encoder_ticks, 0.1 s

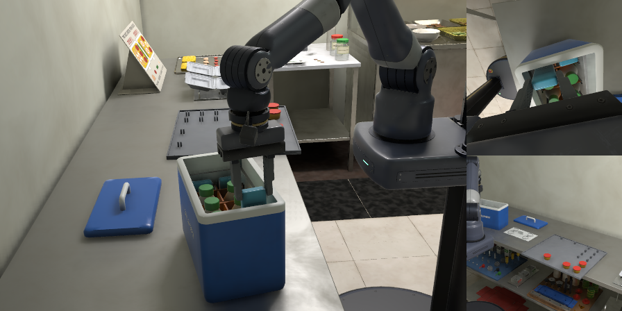R joints -43 52 55 2 73 -59, 480 402 209, -2 1 -100, 98 20 -2, 46. Torso joints 582. Base. Camera 541 1224 629, -3 -92 -39, -100 5 -4
1558,2644,2675,2066,2876,1379,46,582,0,0,2048

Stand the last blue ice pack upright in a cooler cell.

1561,2677,2689,2071,2833,1373,43,582,0,0,2048
